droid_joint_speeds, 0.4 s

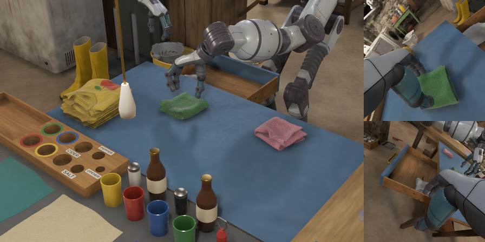R joints 93 64 -47 104 106 -80 -47, 681 -309 882, 0 0 -100, 15 99 0, 79, tips 21 8 153, 30 107 155, 6 107 155. L joints 109 16 -40 46 78 -85 -67, 998 114 885, 15 -1 -99, -12 99 -3, 73, tips 21 -13 154, 30 -105 154, 6 -107 154. Torso joints 292. Base. Camera 2213 1158 1805, -63 -55 -55, -65 76 -3

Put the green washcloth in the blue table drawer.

[-0.03, 0.08, 0.04, 0.01, 0.03, 0.01, -0.01, 0.34, 0.000, 0.000, 0.000, 0.000, 0.000, 0.000, 0.000, 0.000, 0.000, 0.10, -0.15, -0.03, -0.40, 0.06, -0.14, -0.60, 0.42, 0.000, -0.001, 0.000, 0.000, 0.009, 0.003, 0.000, 0.007, 0.000, 0.000, 0.000, 0.000, 0.000]
